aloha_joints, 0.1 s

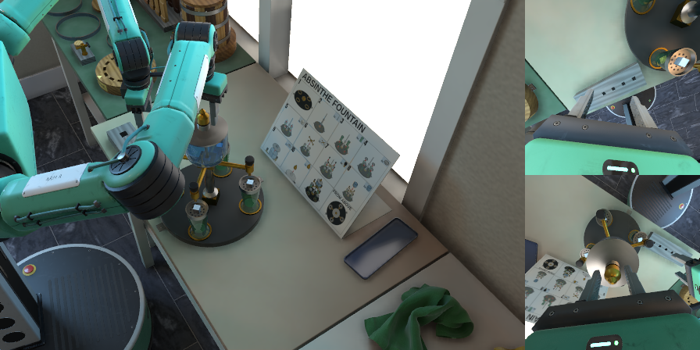R joints 123 31 -104 101 -62 89 13, 542 -112 326, 0 -1 -100, -79 61 0, 44. L joints 118 32 -114 126 105 -69 64, 424 97 171, 0 0 -100, -39 -92 0, 70. Torso joints 587. Base. Camera 361 -1007 1174, 23 61 -76, 94 -33 1
[2.065, 0.553, -1.997, 2.207, 1.831, -1.210, 1.115, 0.63, 2.145, 0.545, -1.817, 1.756, -1.088, 1.557, 0.234, 0.40, 0.587, 0.000, 0.000, 0.000]

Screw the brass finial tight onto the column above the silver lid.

[2.066, 0.553, -1.997, 2.207, 1.832, -1.211, 1.114, 0.63, 2.092, 0.554, -1.746, 1.759, -1.127, 1.600, -0.203, 0.40, 0.586, 0.000, 0.000, 0.000]
